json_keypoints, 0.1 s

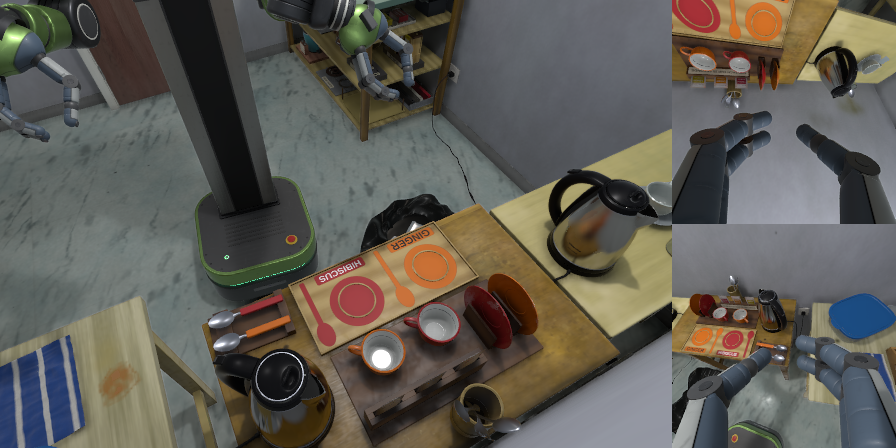R 554 -200 506, 72 27 -64, 35 -94 0, 25, tips 0 -22 145, 12 21 146, -12 21 146. L 542 347 436, 62 40 -67, -35 91 23, 25, tips 0 22 145, 12 -21 147, -12 -21 147. Base. Camera 1122 57 865, -58 16 -80, 30 95 -3
{"right": {"points": [467.5, -232.0, 583.0, 545.6, -178.5, 505.8, 561.4, -220.8, 505.8], "thumb": [0.0, -21.7, 145.2], "index": [11.5, 20.6, 146.2], "middle": [-11.5, 20.6, 146.2]}, "left": {"points": [467.8, 298.7, 516.4, 534.6, 367.9, 441.1, 550.4, 326.6, 430.8], "thumb": [0.0, 21.6, 145.2], "index": [11.5, -21.0, 146.8], "middle": [-11.5, -21.0, 146.8]}, "base": [0.0, 0.0, 0.000]}

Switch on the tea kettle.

{"right": {"points": [468.3, -231.3, 582.8, 546.3, -177.9, 505.6, 562.2, -220.3, 505.6], "thumb": [0.0, -22.0, 145.3], "index": [11.5, 21.0, 146.3], "middle": [-11.5, 21.0, 146.3]}, "left": {"points": [469.1, 299.3, 515.8, 535.7, 368.8, 440.6, 551.7, 326.8, 430.0], "thumb": [0.0, 22.6, 145.9], "index": [11.5, -21.3, 147.0], "middle": [-11.5, -21.4, 147.0]}, "base": [47.3, 6.0, 0.006]}
